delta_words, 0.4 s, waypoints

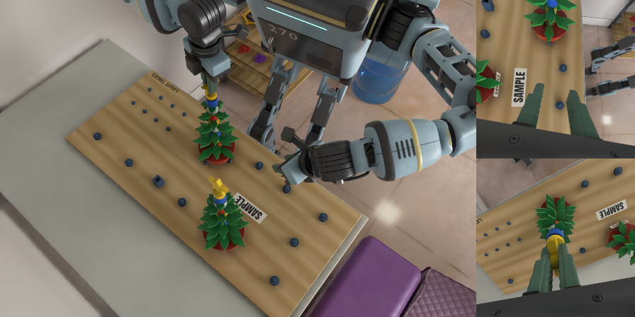R -70 685 598, 0 100 0, 61 0 -79, 10. L 107 803 452, -38 82 43, 77 1 64, 32. Base. Camera 1007, 0 86 50, 100 1 0

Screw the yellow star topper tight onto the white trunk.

R up 1 cw 53 close 9 L right 0 B500500500
